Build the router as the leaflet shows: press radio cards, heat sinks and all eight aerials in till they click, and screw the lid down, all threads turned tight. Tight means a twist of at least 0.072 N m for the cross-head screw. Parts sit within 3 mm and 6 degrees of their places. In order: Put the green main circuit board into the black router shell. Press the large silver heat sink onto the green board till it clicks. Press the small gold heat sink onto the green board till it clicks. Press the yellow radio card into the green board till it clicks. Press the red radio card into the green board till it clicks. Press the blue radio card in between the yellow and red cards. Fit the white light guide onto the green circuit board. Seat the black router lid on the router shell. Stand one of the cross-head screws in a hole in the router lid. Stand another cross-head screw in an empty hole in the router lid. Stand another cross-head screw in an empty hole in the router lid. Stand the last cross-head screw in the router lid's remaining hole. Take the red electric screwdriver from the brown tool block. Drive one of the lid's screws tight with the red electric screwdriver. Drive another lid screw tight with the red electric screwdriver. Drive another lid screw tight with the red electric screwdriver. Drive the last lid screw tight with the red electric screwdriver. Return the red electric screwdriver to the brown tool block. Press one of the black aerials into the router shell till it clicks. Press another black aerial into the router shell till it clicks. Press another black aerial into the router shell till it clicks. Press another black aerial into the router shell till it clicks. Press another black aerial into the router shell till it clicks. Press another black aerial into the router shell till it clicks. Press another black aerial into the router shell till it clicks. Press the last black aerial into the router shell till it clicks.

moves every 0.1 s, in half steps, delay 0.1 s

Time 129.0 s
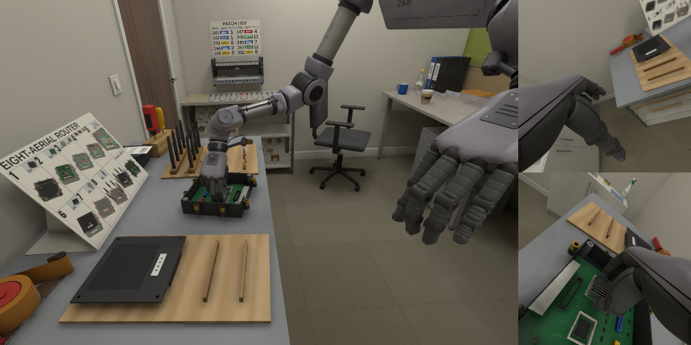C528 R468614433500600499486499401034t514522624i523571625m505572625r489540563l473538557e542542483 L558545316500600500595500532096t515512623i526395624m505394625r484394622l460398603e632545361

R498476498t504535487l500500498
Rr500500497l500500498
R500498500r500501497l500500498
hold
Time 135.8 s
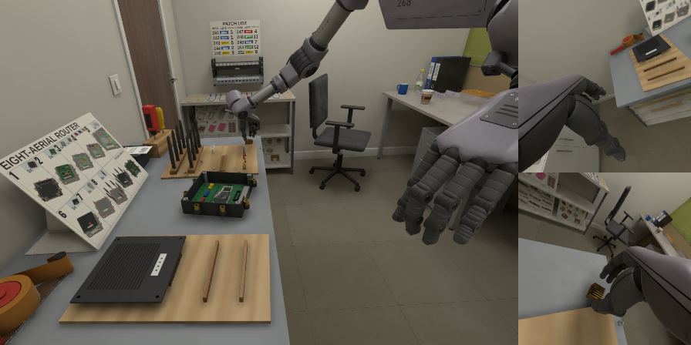C528 R485615562501600500549500587041t515519625i523575626m505575625r489540566l473538560e544528526 L558545316500600500595500532096t515512623i526394624m505394625r484394622l460398603e632545361

R500518498t500506500i499494500m500495500
Rm500495500
R500500502t500506500i499494500m500495500
Rt500505500i499494500m500495500
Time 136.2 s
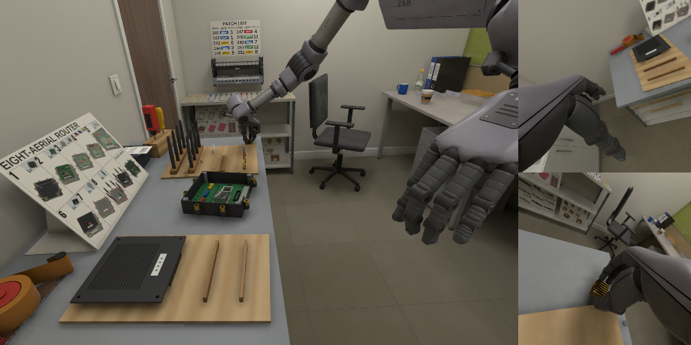C528 R485617562501600500549500587030t515525625i522569626m505570625r489540566l473538560e543529524 L558545316500600500595500532096t515512623i526394624m505394625r484394622l460398603e632545361

Rt500505500i499494500m500495500
Rt500501500i500499500m500495500
Rt501507498i500495499m500497499
Rt502521493i499489496m500492496r500500498l500500498
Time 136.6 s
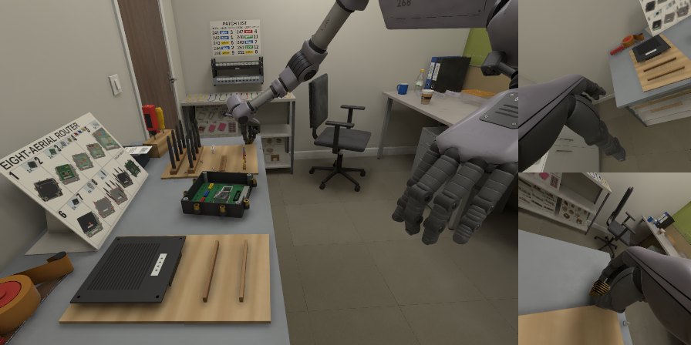C528 R485617562501600500549500587025t515526625i522566626m505566626r489540566l473538560e543529524 L558545316500600500595500532096t515512623i526394624m505394625r484394622l460398603e632545361

Rt504534486i499482494m500486493r500500497
R500496500t504537484i498480493m500483492l500500497
R498480496r500500497
R495464487500498502500t504535485r500500497l500500498
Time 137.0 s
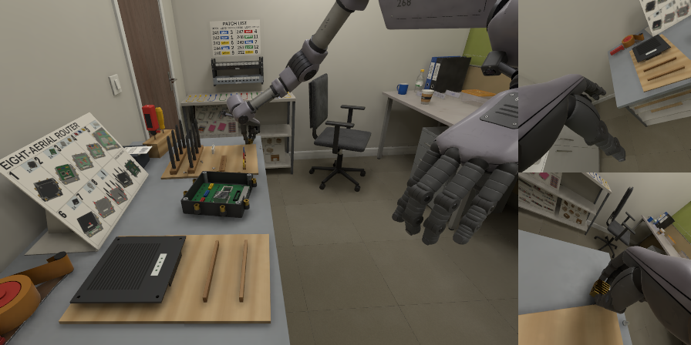C528 R485615562501600500549500587022t514529624i522565626m505566625r489540563l473538557e544529526 L558545316500600500595500532096t515512623i526394624m505394625r484394622l460398603e632545361

R485452462500494500500t505535485l500500498
R474446432498492500500r500500497l500500498
R461452411498488500500
R456464400500486498500r500501497l500501498
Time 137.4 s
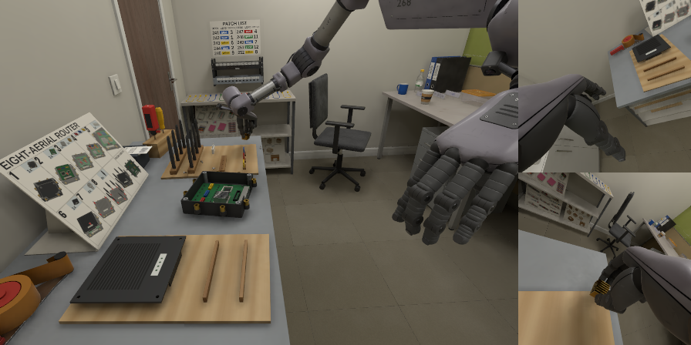C528 R480604549500600500543500590022t514529624i522565626m505566625r489540559l473538555e546527529 L558545316500600500595500532096t515512623i526395624m505394625r484394622l460398603e632545361

R455476388500484500500
R457484386500484500500
R464490385500484500500r500501498l500501498
R468494379498484500500
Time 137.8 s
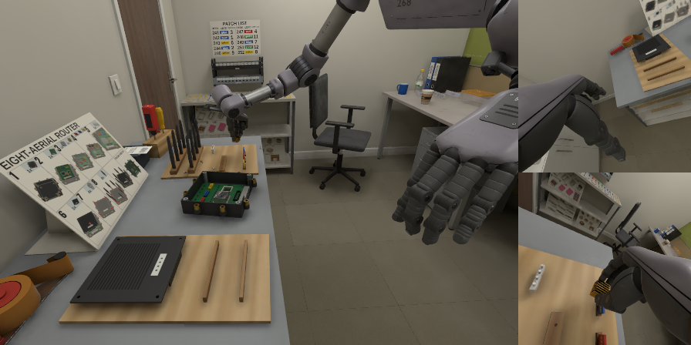C528 R471600524500600500532500595022t514529624i522565626m505566625r488541557l473539553e542535512 L558545316500600500595500532096t515512623i526394624m505394625r484394622l460398603e632545361

R478496380500484500500
R486496381500486500500r500501499l500501499
R492496380500490500500
R498496381500492500500
